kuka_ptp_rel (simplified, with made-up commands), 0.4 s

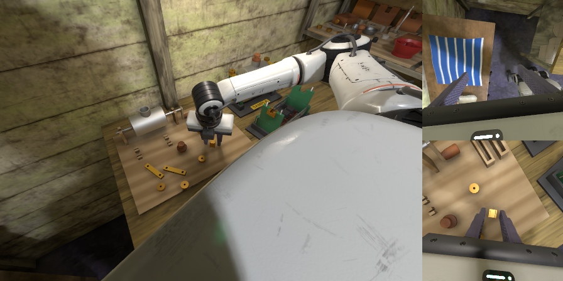R joints 75 67 -94 123 -121 86 115, 400 -350 41, 17 -26 -95, -82 -57 1, 37. L joints -34 129 37 86 121 -89 18, 466 398 295, 0 0 -100, 0 -100 0, 128. Torso joints 384. Base. Head -46 50. Camera 123 -55 528, 45 -46 -77, -72 -70 0

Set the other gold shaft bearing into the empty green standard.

R: PTP_REL {A1 0.22, A2 2.74, A3 4.03, A4 -11.81, A5 20.03, A6 -5.61, A7 -17.46}
